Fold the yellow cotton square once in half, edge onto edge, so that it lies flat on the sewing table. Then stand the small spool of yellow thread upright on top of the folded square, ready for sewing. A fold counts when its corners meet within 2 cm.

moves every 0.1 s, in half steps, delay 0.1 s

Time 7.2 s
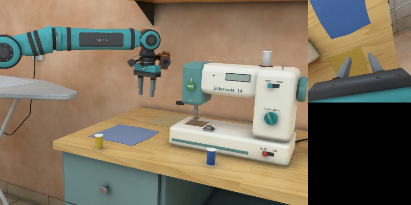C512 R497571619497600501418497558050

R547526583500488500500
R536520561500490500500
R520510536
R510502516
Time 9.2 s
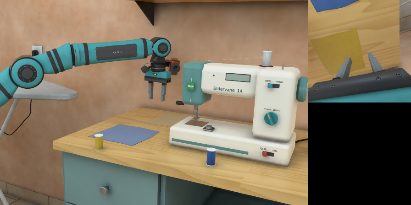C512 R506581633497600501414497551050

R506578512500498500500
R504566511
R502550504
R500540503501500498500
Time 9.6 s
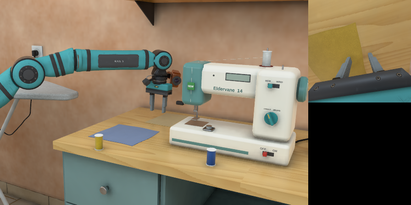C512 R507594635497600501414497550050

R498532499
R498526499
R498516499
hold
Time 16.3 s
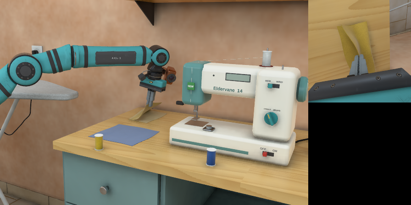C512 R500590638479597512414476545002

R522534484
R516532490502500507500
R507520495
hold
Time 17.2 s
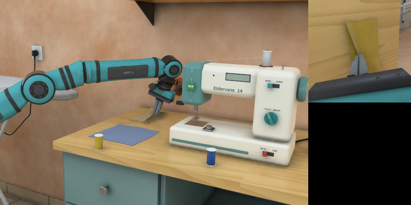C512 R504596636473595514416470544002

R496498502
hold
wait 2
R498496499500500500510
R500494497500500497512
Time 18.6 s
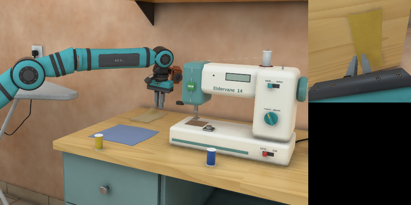C512 R508588641501598518411493545014

R484498566534504476500
R485496565536502477500
R485496565536502477500
R485496565534502476500
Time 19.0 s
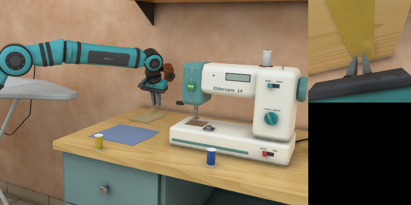C512 R506588653515591538411496545014

R482498565534502476500
R483500560533502477500
R487522546526502483500
R492542529517502488500
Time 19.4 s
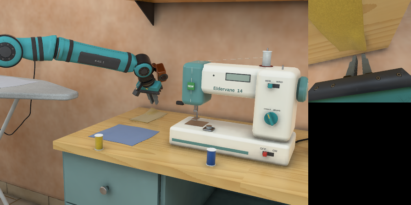C512 R503589664528579554411500546014

R496550512
R498542503
R498524499
hold
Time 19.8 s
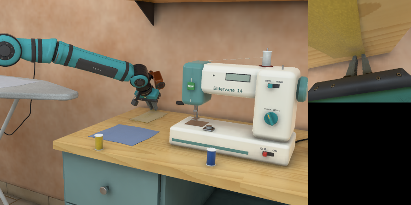C512 R503598666530577557411500546014

hold
hold
R498482499500500500505
R497462498500500500518
R494432488499500502500
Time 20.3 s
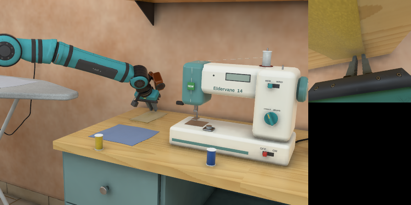C512 R503596666530577557411500546032

R488418470496500502505
R476434433492500504500
R465462402488500506506
R458486381485500509500
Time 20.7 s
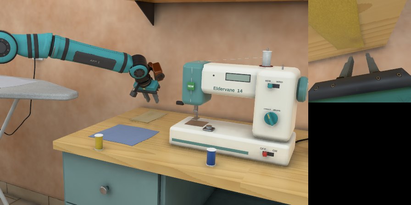C512 R500585658529579554411500547043

R456494374483500509506
R455496373483500509500
R455494373483500509506
R455494376483500509500
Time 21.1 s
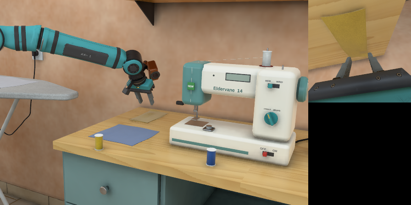C512 R492584636524585546411500546055

R455494376481500511506
R455494376480500510500
R455494373480500510503
R456494374483500509500
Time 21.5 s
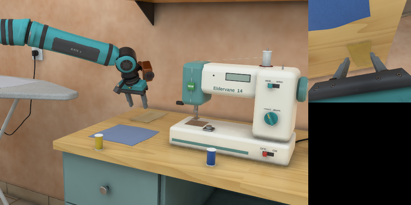C512 R484583613519591536411500547064

R455494373483500509500
R456494374483500509500
R455494376481500508500
R456494374481500508500
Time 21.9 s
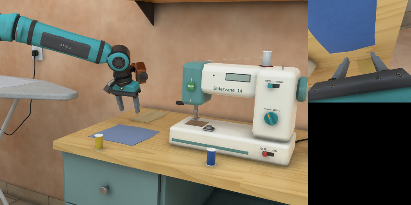C512 R476582590514595527412500547064

R453494375483500509500
R455492373481500511500
R453492375481500511500
R455492376481500508500
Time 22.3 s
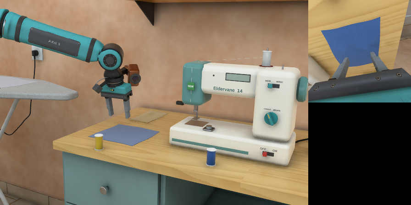C512 R468581567508598516412500547064

R455492376481500508500
R458492378483500509500
R461494388483500509500
R468496411487500507500
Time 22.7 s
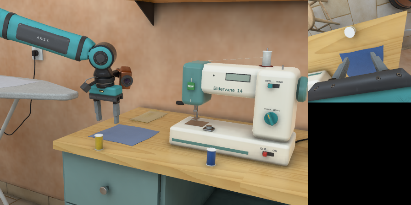C512 R460580544503600506412500547064

R475494437489500504500
R486496466
R494496482
hold
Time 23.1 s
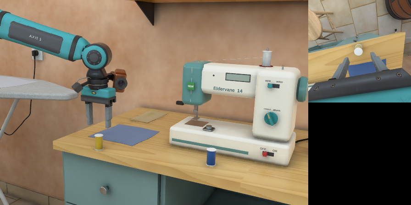C512 R456580533500600500412500547064

hold
hold
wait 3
R499496504
hold
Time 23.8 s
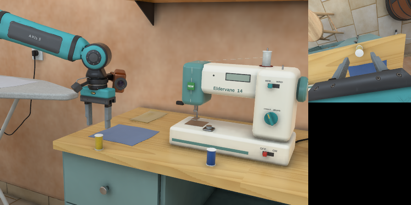C512 R456580533500600500412500547064

hold
hold
R498516499
R498534499500500500495
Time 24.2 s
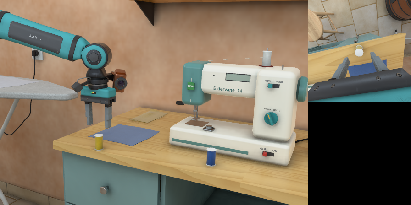C512 R456581533500600500412500547063

R498554499
R498558499500500500497
R497556500
R497548500
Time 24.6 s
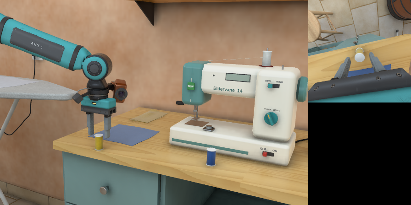C512 R456591532500600500412500547056

R499530502
hold
hold
hold
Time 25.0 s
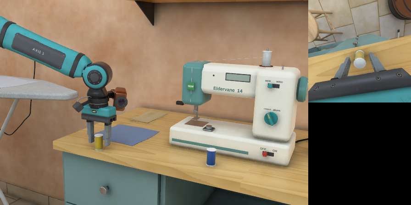C512 R457595532500600500412500547056

R497496500500500500460
R497496500500500500460
R497496500500500500460
R499498502500500500470
hold
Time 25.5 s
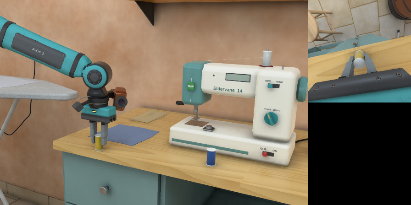C512 R457595532500600500412500547030

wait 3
R497478500
R498458503
R502430514
R508420535
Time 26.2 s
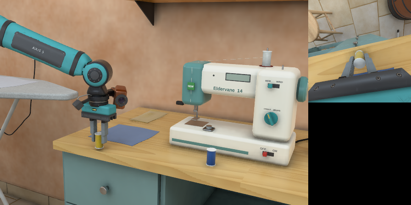C512 R457589533500600500412500547030

R523440568
R535470598
R542496619
R543504623500500500500
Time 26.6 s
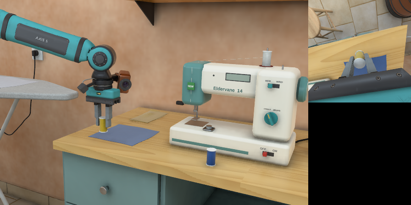C512 R463582549500600500411500547030

R541502623
R541502623
R541502623
R543502623
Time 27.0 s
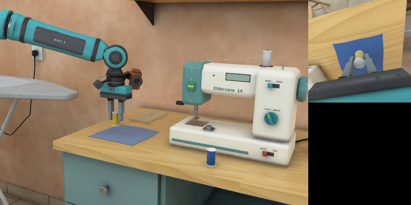C512 R471583571500600500412500547030

R543502623
R543502623
R542502622
R542502622
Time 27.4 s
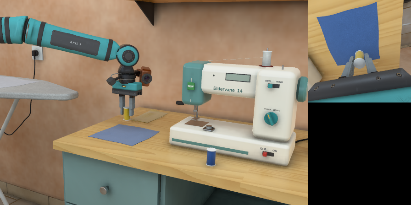C512 R478584591500600500412500547030

R542504622
R543502623
R542502622
R543502620
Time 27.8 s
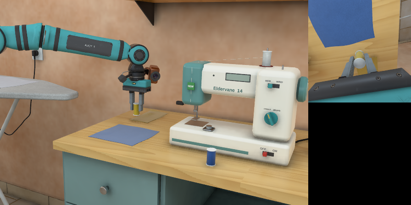C512 R487585613500600500411500547030

R540502618
R539502609
R529502589
R521500564
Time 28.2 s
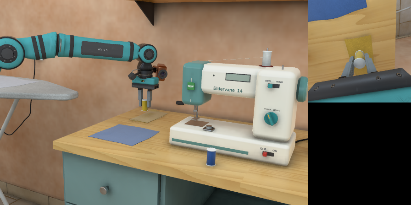C512 R495586637500600500411500547030

R510498533
hold
hold
hold
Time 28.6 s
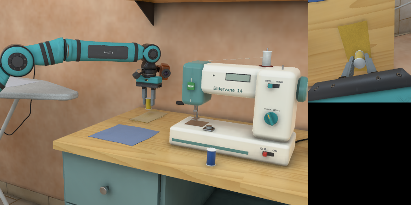C512 R497586641500600500412500547030

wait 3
R500496497
R501496496
hold
hold
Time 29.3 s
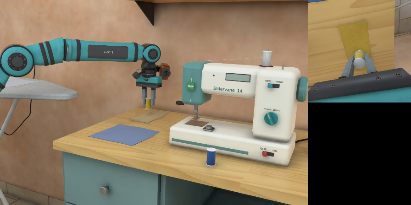C512 R497586641500600500412500547030

R497498498
hold
hold
R502508497
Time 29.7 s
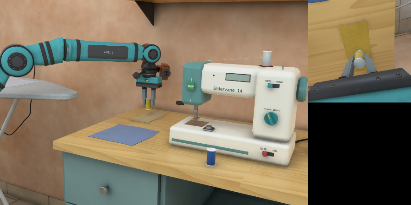C512 R497586640500600500412500547030

R505520497
R508532496
R505532497
R502528497
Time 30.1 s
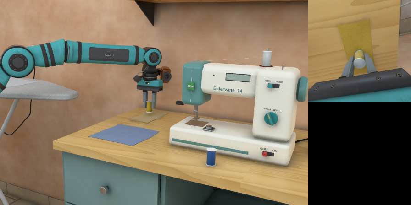C512 R498591640500600500411500547030

R500524497
hold
hold
R498498499
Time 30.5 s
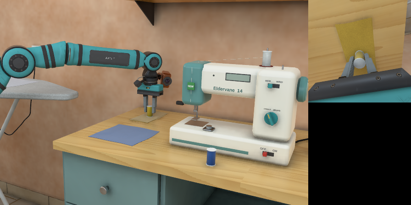C512 R498594640500600500411500547030

hold
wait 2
R498496499500500500524
hold
hold
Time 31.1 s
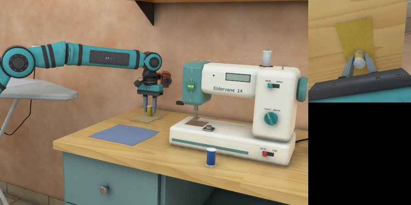C512 R498595640500600500411500547052

R498498499
R498496499
R498486499
R498470499500500500504
R498448499
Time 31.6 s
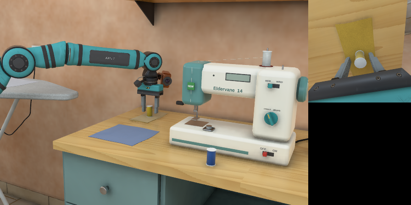C512 R498593640500600500411500547054

R497434498500500500509
R487422495
R473418489500500500505
R461418485
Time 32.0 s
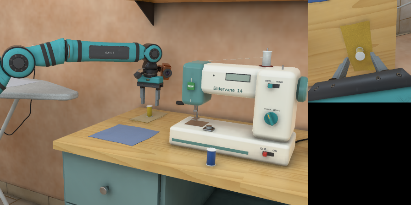C512 R496580639500600500411500547068

R456424481
R462438483
R471454488
R485474493
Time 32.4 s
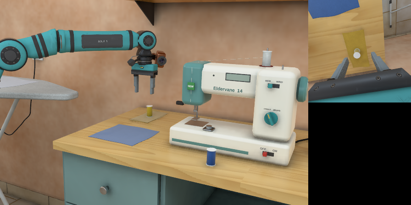C512 R490569637500600500411500547068

R492488497500500500503
hold
hold
hold
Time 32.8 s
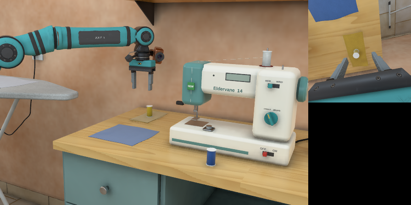C512 R489567636500600500411500547071

hold
hold
hold
hold
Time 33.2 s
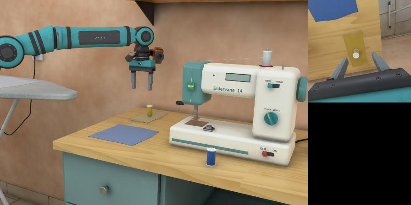C512 R489567636500600500411500547071

hold
hold
hold
hold
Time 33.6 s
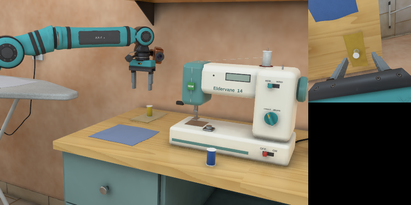C512 R489567636500600500411500547071

done
